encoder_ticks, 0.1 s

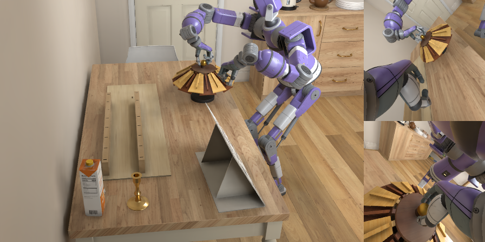R joints 136 21 -106 75 -45 108 51, 468 -93 222, -1 1 -100, -100 -5 1, 37, tips 15 21 124, 23 72 125, 6 72 125, -10 40 66. L joints 97 60 -38 88 -76 87 107, 556 299 273, 39 0 -92, 0 100 0, 10, tips 17 -29 106, 18 -65 108, 6 -44 74, -10 -41 65. Torso joints 359. Base. Camera 1503 1911 1147, -36 -79 -50, -91 41 1
3598,2292,841,2906,1535,3274,2629,37,15,21,124,23,72,125,6,72,125,-10,40,66,3151,2735,1621,3047,1179,3035,3269,10,17,-29,106,18,-65,108,6,-44,74,-10,-41,65,359,0,0,2048

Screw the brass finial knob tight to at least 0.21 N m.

3669,2216,741,2930,1494,3299,2368,37,15,21,124,23,73,125,6,72,125,-10,40,65,3152,2735,1621,3047,1180,3035,3269,10,18,-30,106,18,-65,108,6,-44,74,-10,-41,66,358,0,0,2048
